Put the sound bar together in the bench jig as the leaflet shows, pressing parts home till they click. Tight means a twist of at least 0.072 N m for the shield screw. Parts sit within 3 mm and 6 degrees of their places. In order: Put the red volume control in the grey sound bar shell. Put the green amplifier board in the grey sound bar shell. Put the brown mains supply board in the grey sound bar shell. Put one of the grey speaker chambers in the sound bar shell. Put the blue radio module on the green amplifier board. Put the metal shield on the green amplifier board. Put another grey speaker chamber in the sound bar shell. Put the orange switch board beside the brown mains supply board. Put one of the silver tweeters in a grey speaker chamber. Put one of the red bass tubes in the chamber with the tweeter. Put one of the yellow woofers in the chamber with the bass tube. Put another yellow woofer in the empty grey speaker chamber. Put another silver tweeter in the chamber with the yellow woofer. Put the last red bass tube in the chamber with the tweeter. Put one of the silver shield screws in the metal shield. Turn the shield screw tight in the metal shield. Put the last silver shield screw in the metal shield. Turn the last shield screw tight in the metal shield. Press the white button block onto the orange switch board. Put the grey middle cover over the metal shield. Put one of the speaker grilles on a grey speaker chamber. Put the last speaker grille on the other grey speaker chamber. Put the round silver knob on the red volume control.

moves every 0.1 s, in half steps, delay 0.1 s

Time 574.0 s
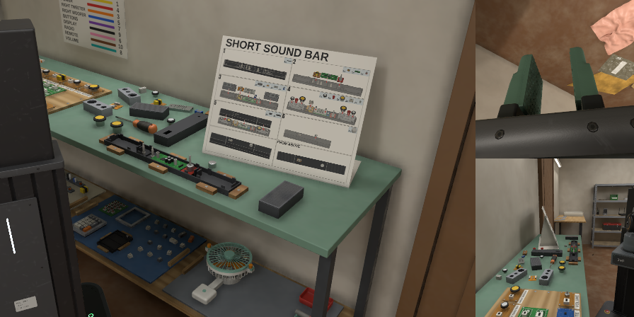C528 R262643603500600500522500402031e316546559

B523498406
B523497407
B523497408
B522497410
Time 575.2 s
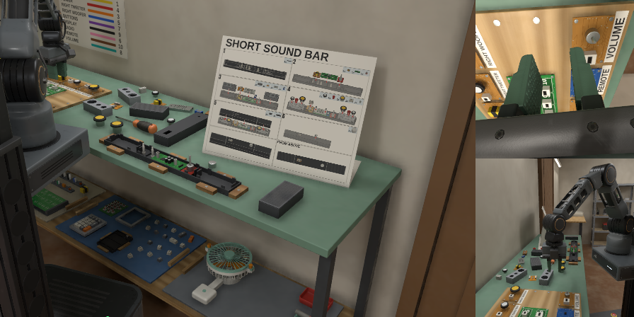C528 R347643672500600500450500413031e357546603

R498500501 B514498445
B513498451
B512498456
B511499461
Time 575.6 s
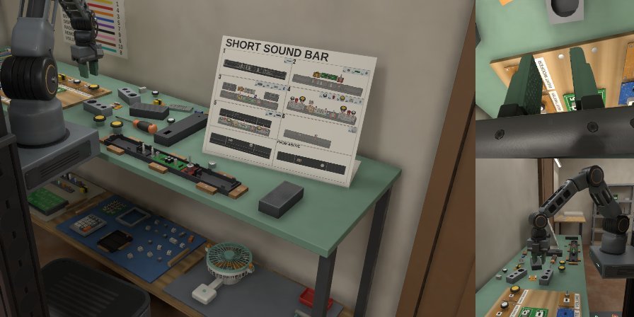C528 R369643678500600500438500422031e370546608

B509499465
B507499470
B506499475
B505499482
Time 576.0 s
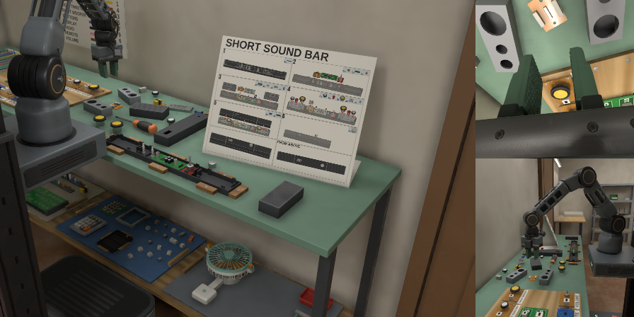C528 R388643680500600500428500430031e379546611

R497500500500498500500 B503499488
B501499493
hold
hold
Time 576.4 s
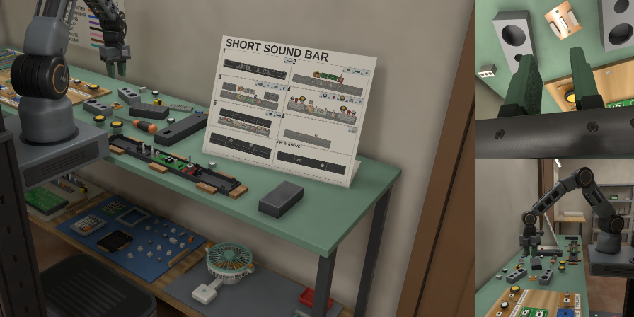C528 R394643680500600500426500432031e382546611

hold
hold
R510498503501498502500 B500500500
R522498505502496503508
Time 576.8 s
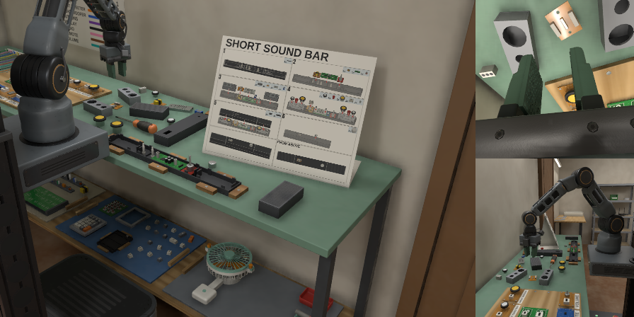C528 R394643680500600500426500432031e382546611

R542502510504494505500
R560508514507490505500
R577518520508486507500
R587530523507484509500
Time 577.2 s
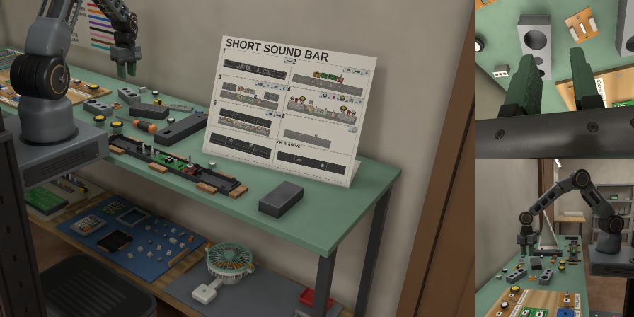C528 R402644682497600503429500429031e387547612

R587544523507484509500
R582552519509486508500
R566554516508490507500
R551550513505492506500
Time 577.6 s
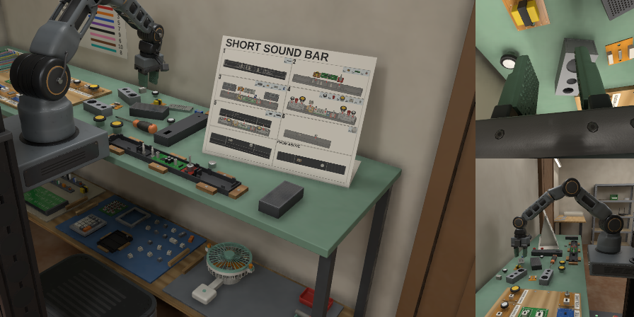C528 R421652687489599508438500421039e398557618

R532540508502494503500
R518526503501496502500
R507512502
hold
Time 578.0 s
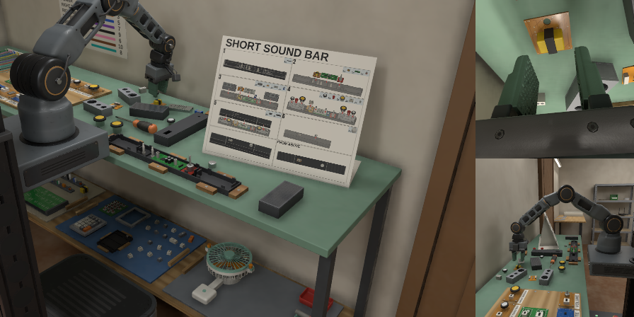C528 R429661689486598510442500418039e404565621

hold
hold
R500506500
R502512499
R503520500
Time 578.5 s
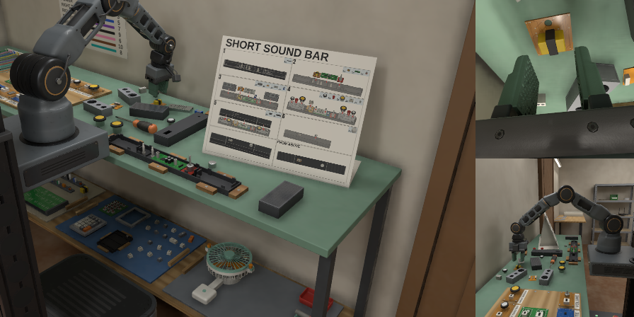C528 R429662689486599510442500419039e404565622

R503526500
R503530500500502500500
R502528499
R502520499
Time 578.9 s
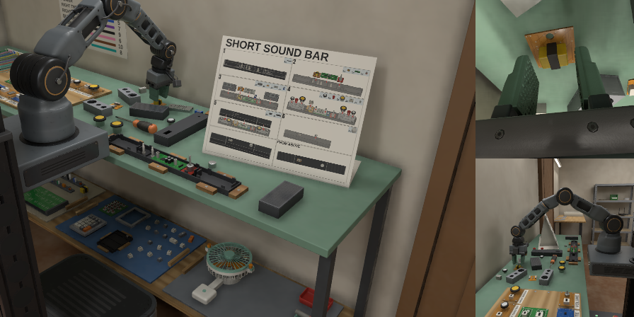C528 R429667689486599510442500419039e405568623

R500512500
R500506500
hold
hold
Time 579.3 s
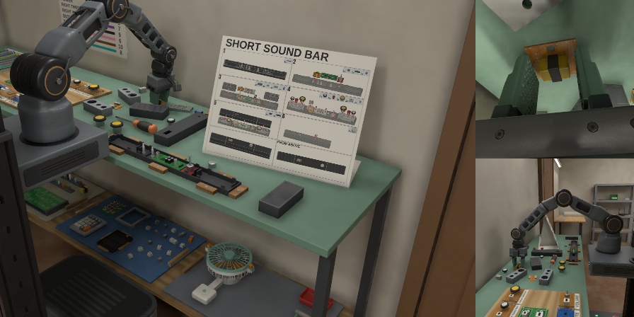C528 R429670689486599510441500419039e406570624

hold
R501500502500500500461
hold
R502500499
R502498499
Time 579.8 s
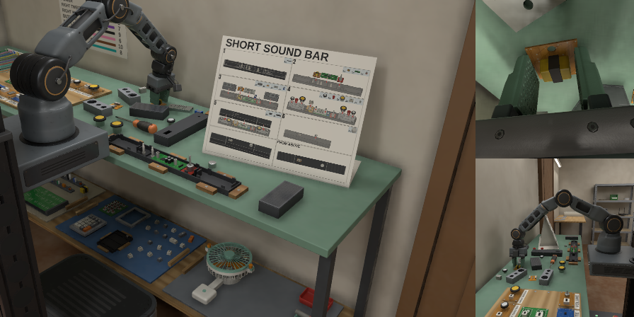C528 R430671689486599510441500419033e406570624

hold
hold
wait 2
R500496500
R499490496
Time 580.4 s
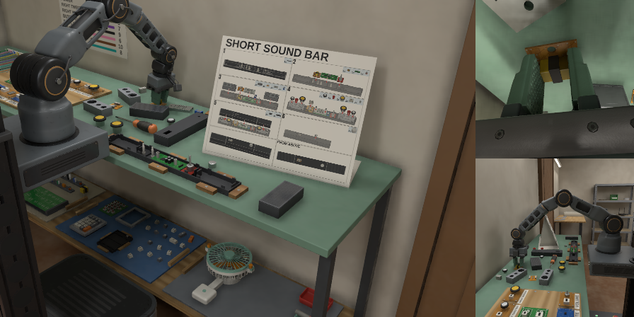C528 R430670689486599510441500419027e406570624

R500476484
R502462470
R503450449
R504446428
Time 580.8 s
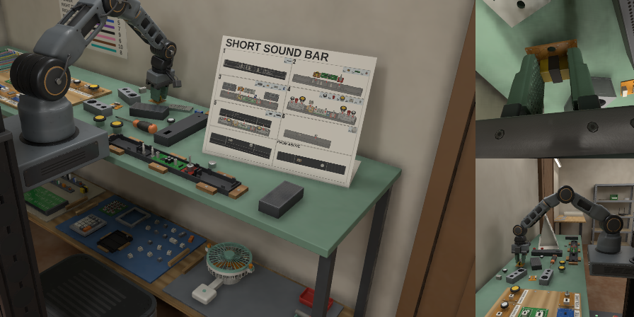C528 R430664685486599510441500419027e405565621

R507448410
R509458399
R508466391
R507474390
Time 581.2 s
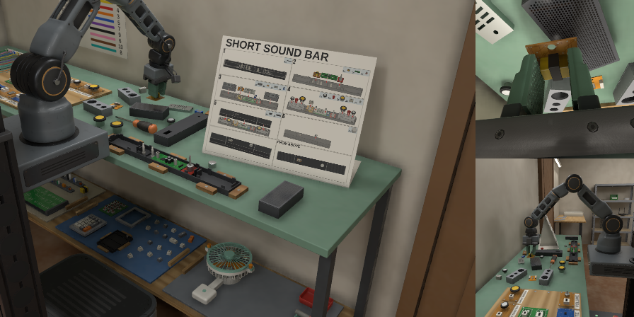C528 R432654665486598510441500419027e404551609

R508478389
R508482389500498500500
R509486386
R509490386
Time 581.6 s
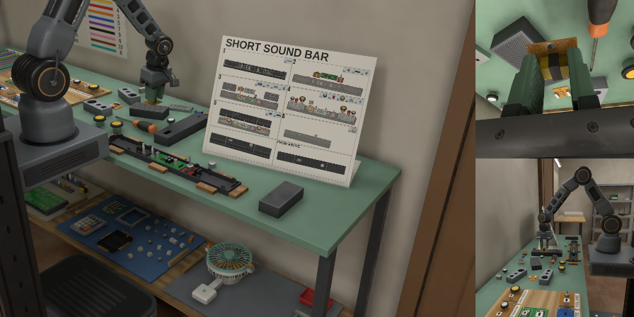C528 R433650641486598511442501419027e401540594

R509494386498500501500
R509496386
R509500386
R509506386
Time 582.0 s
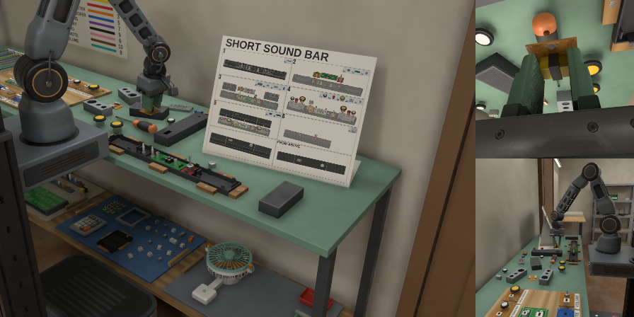C528 R435648617486598511442501419027e399535581

R508512389
R508522391
R508530401
R507536415
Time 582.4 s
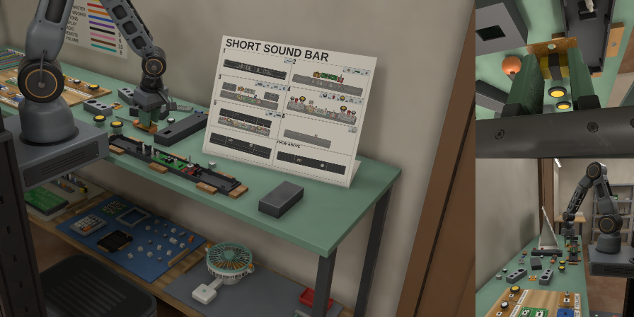C528 R437652593486598511442501419027e398533572

R505534439
R503528462
R502518480
R501510492
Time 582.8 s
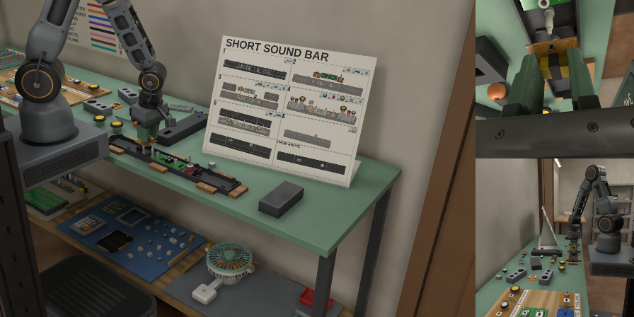C528 R438658582486598510442500419027e404535569

hold
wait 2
R503500500
R506500501
R507502499
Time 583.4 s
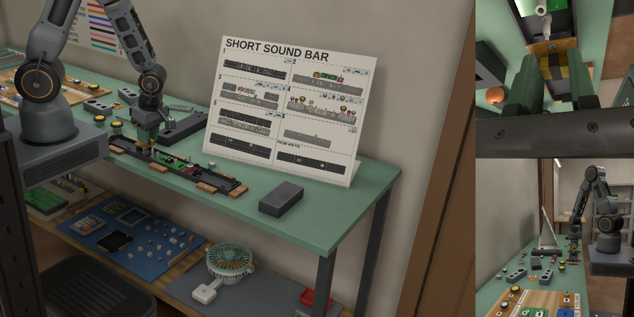C528 R438659581486599510442500419027e406535568

R506506501
R504510502
R503514500
R502514499
